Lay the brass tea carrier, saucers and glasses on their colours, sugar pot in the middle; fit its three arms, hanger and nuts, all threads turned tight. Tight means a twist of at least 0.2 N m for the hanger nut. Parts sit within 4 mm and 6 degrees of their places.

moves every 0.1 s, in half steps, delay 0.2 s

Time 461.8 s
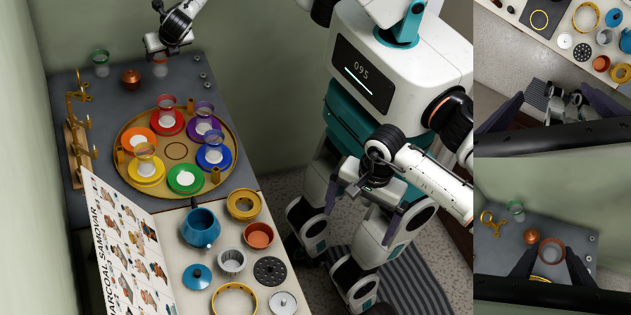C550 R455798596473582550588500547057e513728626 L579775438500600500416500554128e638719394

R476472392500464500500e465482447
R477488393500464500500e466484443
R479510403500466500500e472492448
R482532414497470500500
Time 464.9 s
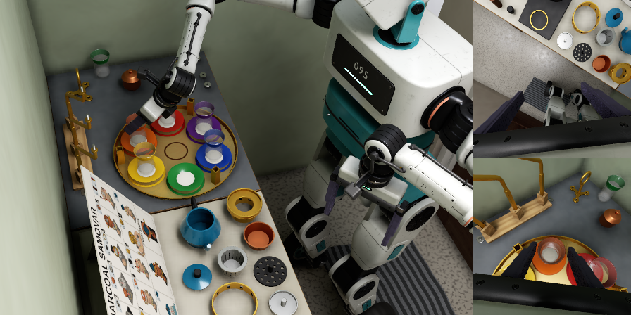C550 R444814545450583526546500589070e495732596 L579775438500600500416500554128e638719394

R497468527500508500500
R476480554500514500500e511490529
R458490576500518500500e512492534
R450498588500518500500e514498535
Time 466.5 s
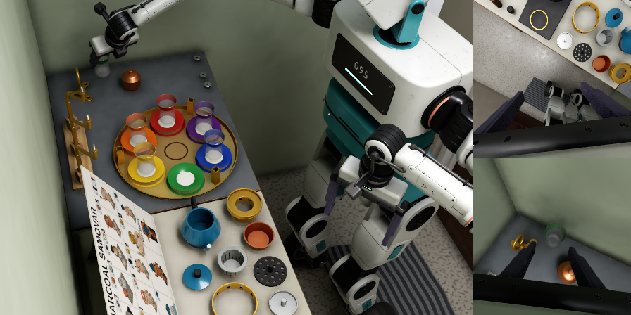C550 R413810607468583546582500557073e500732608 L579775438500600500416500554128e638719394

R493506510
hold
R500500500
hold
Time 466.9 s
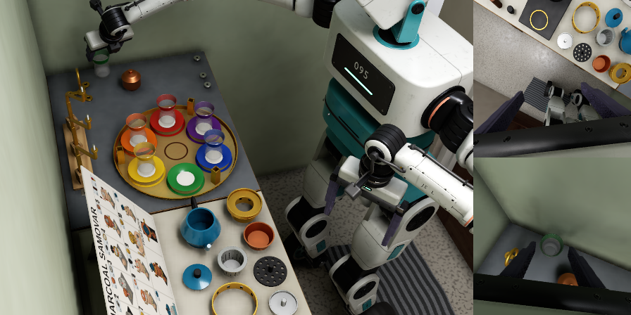C550 R410811613470583547584500554073e499734605 L579775438500600500416500554128e638719394

R499502501
R496508504
R493514507
R489522514
R486528517
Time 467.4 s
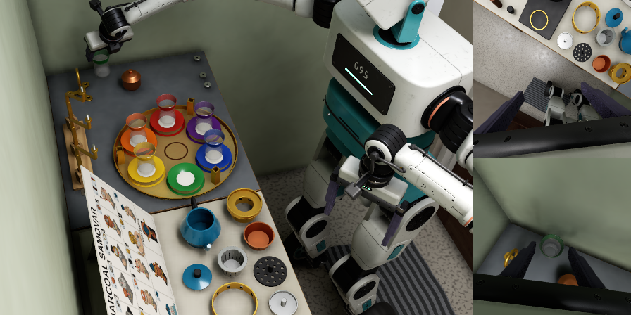C550 R410813614469583547584500554073e499734604 L579775438500600500416500554128e638719394

R489526514
R493518510
R497508503
R499502501
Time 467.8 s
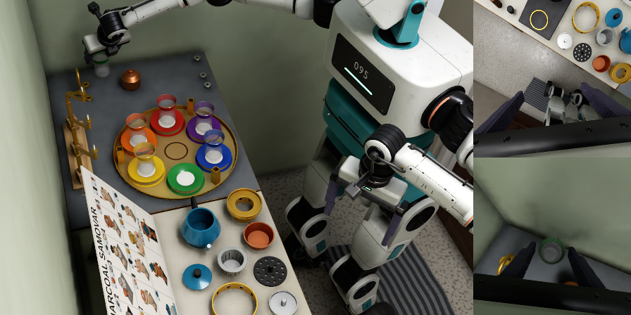C550 R407818617470583547584500554073e498738601 L579775438500600500416500554128e638719394

R500500500
R500500500500500500477
hold
hold
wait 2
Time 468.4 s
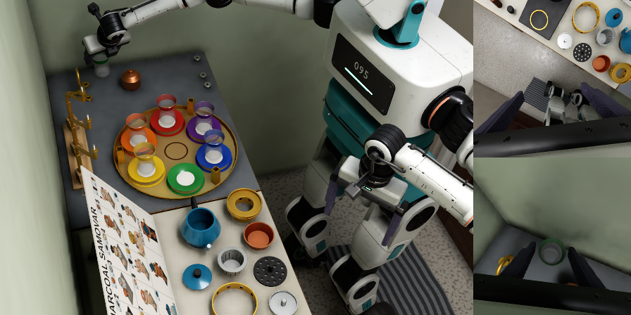C550 R407819617469583547584500554073e497739600 L579775438500600500416500554128e638719394

hold
hold
R500500500500500500494
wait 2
R501490499
R504476496
R514454483500498500500e508464527
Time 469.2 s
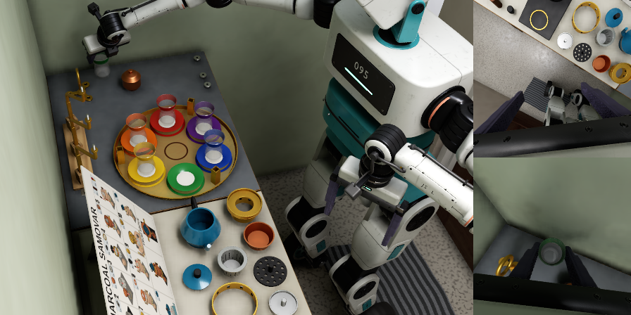C550 R407819617469583547584500554055e497739600 L579775438500600500416500554128e638719394

R524438465500496500500
R535434451500494500500
R545438441500492500500
R552450431501490499500
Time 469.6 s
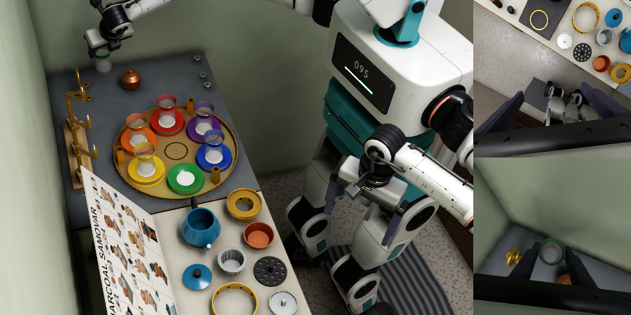C550 R411808612468582547583501556055e499732606 L579775438500600500416500554128e638719394

R557464422501488499500
R558474418500488500500e506484508
R560478416499488499500
R561480415500488497500
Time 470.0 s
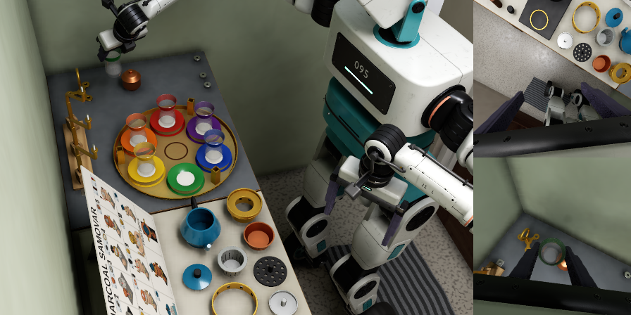C550 R422798596464582544578501563055e503728613 L579775438500600500416500554128e638719394

R560480413500488497500
R560480413499488499500
R563480413500488500500e488488475
R563484413500488500500e483488465
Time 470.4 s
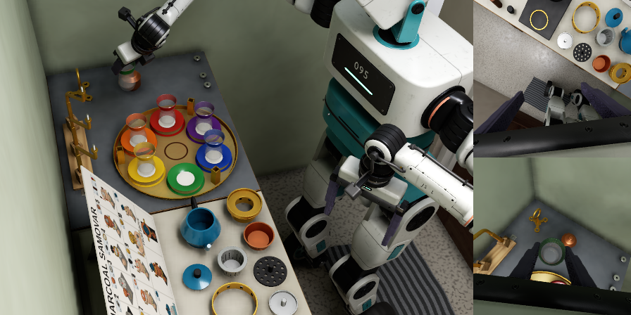C550 R435793577460582540571500570054e503725612 L579775438500600500416500554128e638719394

R561488415501488499500e482486458
R561494415500488497500
R561498415499488499500
R560506416499488499500
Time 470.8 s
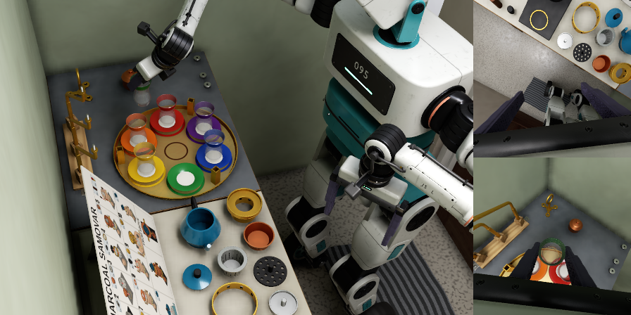C550 R448790558456582537565500576054e499723606 L579775438500600500416500554128e638719394

R556514421500488500500
R552526428500490500500e484504438
R548534435500492500500
R545540438499490499500
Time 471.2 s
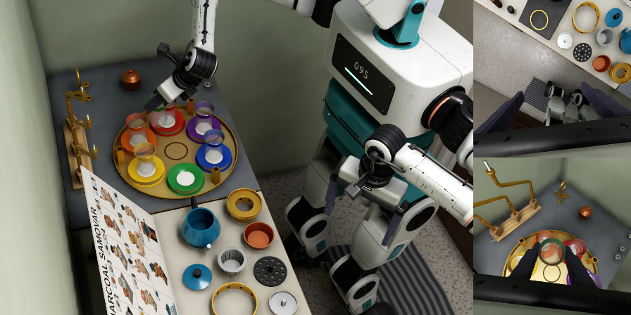C550 R460792540453582532557500582054e495723594 L579775438500600500416500554128e638719394

R544542439499490499500
R544544439500490500500
R544544439500492500500e497522434
R539542444499492499500e502518436
